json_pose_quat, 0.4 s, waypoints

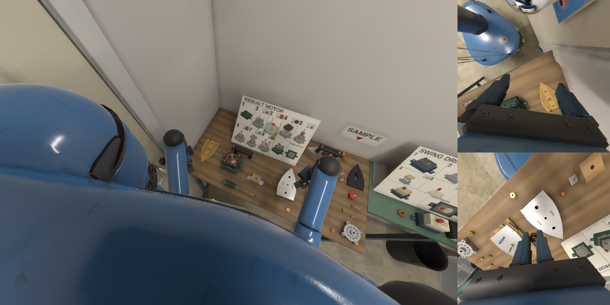R 425 -202 159, 0 -1 -100, 46 89 -1, 15. L 298 351 157, 1 0 -100, 61 79 0, 94. Base. Camera 88 26 903, 41 19 -89, 42 -91 0
{"right": {"position": [0.425, -0.202, 0.159], "rotation": [0.002, 0.239, 0.971, -0.004], "gripper": 0.015}, "left": {"position": [0.298, 0.351, 0.157], "rotation": [0.003, 0.323, 0.946, 0.000], "gripper": 0.094}, "base": [0.000, 0.000, 0.000]}

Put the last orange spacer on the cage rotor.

{"right": {"position": [0.431, -0.085, 0.161], "rotation": [0.001, 0.004, 1.000, 0.001], "gripper": 0.007}}
